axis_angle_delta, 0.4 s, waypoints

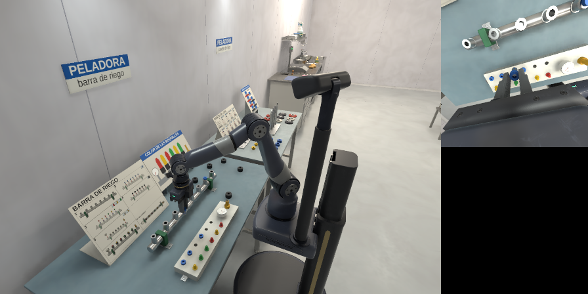R 426 333 197, 0 1 -100, 0 -100 -1, 20. Base. Camera -69 985 925, 38 -80 -47, -90 -43 -1

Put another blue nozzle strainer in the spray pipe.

position: 7.8 -3.8 -1.6; rotation: -0.75 -0.66 -0.07 0.2; gripper: 1.4
